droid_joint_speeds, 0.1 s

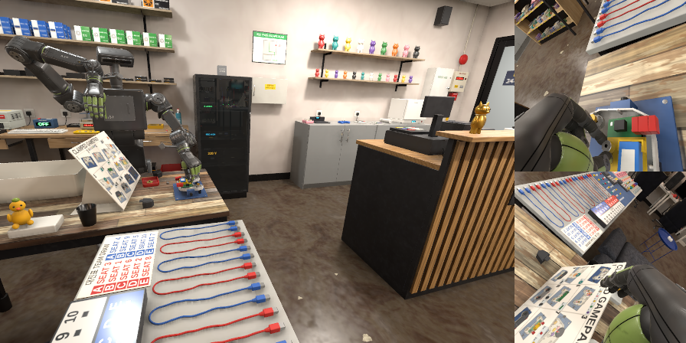R joints 142 24 -114 116 95 -69 87, 425 -45 1106, 0 0 -100, 100 0 0, 96, tips 15 -12 123, 21 106 124, 4 106 125, -13 107 122, -28 104 102. L joints 37 28 -25 85 12 -83 44, 595 310 804, 0 0 -100, -89 -45 0, 1, tips 14 -36 123, 16 -59 124, 7 -44 70, -10 -41 63, -21 -40 57. Torso joints 380. Base. Camera 1747 137 1244, -86 40 -32, 41 91 4

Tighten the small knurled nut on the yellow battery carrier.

[0.00, 0.01, 0.00, 0.00, 0.00, 0.00, 0.00, 0.00, 0.000, 0.000, 0.000, 0.000, 0.000, 0.000, 0.000, 0.000, 0.000, 0.000, 0.000, 0.000, 0.000, 0.000, 0.000, -0.05, 0.35, 0.03, 0.00, 0.99, 0.69, -1.32, 1.00, 0.001, -0.011, 0.000, 0.000, 0.000, 0.000, 0.000, -0.002, -0.009, 0.000, 0.001, -0.014, 0.000, 0.000, 0.000, 0.000, 0.000, 0.000, 0.00]
